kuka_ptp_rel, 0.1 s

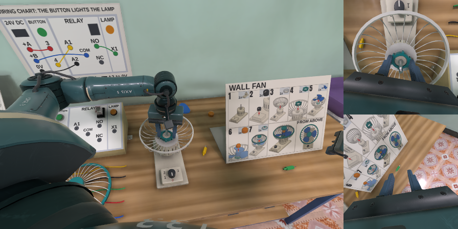R joints 79 47 -77 118 -130 85 70, 519 -170 218, 61 -1 -79, -1 -100 0, 36. L joints 64 63 -72 113 -103 90 -103, 410 284 106, 1 0 -100, -48 88 0, 45. Torso joints 409. Base. Head 34 41. Camera 99 48 545, 62 43 -66, 57 -82 0

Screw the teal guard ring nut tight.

L: PTP_REL {A1 0.28, A2 0.17, A3 -0.38, A4 0.03, A5 0.15, A6 -0.25, A7 -11.79}
L: GRIP(35.3)
